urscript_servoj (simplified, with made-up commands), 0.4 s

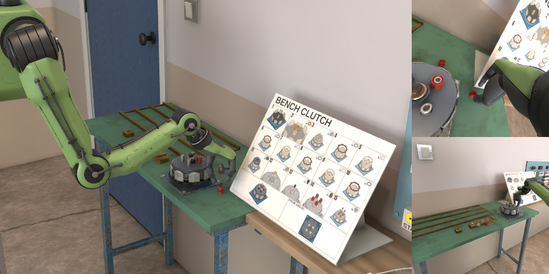R joints 13 8 100 -76 12, 557 -220 49, 2 0 -100, 98 -20 2, 14, tips 15 26 125, 15 67 126, 6 43 74, -10 40 66. Torso joints 714. Base. Camera -138 -1597 844, 39 83 -40, 91 -42 1
servoj([0.2355, 0.1349, 1.7467, -1.3335, 0.2141])
rq_move(219)
set_thumb([0.015, 0.026, 0.125])
set_index([0.015, 0.067, 0.126])
set_middle([0.006, 0.043, 0.074])
set_ring([-0.010, 0.040, 0.066])
set_torso([0.714])
set_base([0.000, 0.000, 0.0000])

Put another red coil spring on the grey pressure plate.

servoj([0.2191, 0.1293, 1.6855, -1.2549, 0.2070])
set_thumb([0.015, 0.027, 0.125])
set_middle([0.007, 0.043, 0.074])
set_ring([-0.010, 0.040, 0.065])
set_base([0.000, 0.000, -0.0001])
